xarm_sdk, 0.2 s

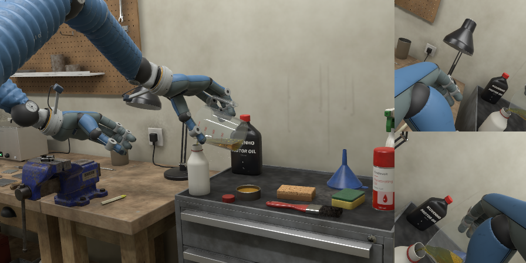R 987 -144 238, 31 -42 -85, 93 -7 37, 105, tips 26 7 198, 37 138 200, 7 138 200, -22 133 194. L 831 103 192, 39 -73 -56, -88 -47 0, 100, tips 26 -12 198, 37 -138 200, 7 -138 200, -22 -139 194. Camera -217 -908 490, 81 55 -19, 55 -83 -6
right.set_servo_cartesian([987.3, -144.4, 238.4, 156.6, 21.3, 76.5])
right.set_gripper_position(582)
right.move_thumb(26.1, 6.8, 198.2)
right.move_index(36.5, 137.9, 199.8)
right.move_middle(7.0, 138.0, 199.8)
right.move_ring(-21.6, 132.9, 193.6)
left.set_servo_cartesian([830.5, 103.4, 191.6, 179.9, -56.2, -62.0])
left.set_gripper_position(551)
left.move_thumb(26.4, -12.1, 198.0)
left.move_index(36.7, -137.7, 199.8)
left.move_middle(7.2, -137.7, 199.6)
left.move_ring(-22.1, -138.8, 193.7)

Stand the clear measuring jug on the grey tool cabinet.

right.set_servo_cartesian([987.4, -148.0, 235.6, 157.3, 17.8, 76.8])
right.set_gripper_position(502)
right.move_thumb(26.6, 41.8, 196.2)
right.move_index(36.4, 116.3, 198.8)
right.move_middle(7.3, 127.7, 198.4)
right.move_ring(-21.6, 133.0, 193.6)
left.set_servo_cartesian([830.4, 103.3, 191.7, 179.9, -56.2, -62.0])
left.set_gripper_position(552)
left.move_thumb(26.2, -12.0, 198.2)
left.move_index(36.7, -137.5, 199.8)
left.move_middle(7.2, -137.8, 199.6)
left.move_ring(-22.1, -139.1, 193.7)
